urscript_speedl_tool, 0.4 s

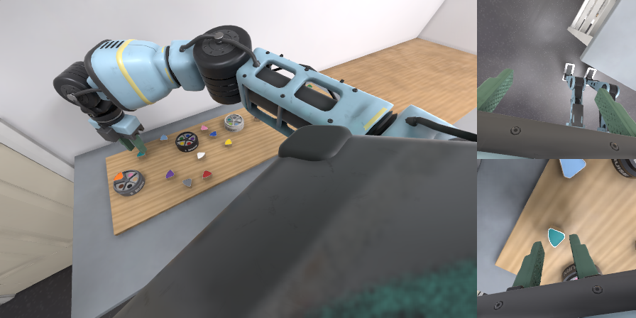R -326 391 324, 0 100 0, 97 0 -24, 35. L -386 252 -141, 1 100 0, 70 0 72, 110. Base. Head -46 54. Camera 1250, 0 81 58, 100 0 0

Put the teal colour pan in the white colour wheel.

speedl(in_tool([0.001, 0.000, 0.048, 0.00, 0.00, 0.00]), a=5) # right
rq_move(174) # right
speedl(in_tool([0.000, 0.000, 0.000, 0.00, 0.00, 0.00]), a=5) # left
rq_move(0) # left
set_base([0.000, 0.000, 0.000])
set_head([0.00, 0.00])
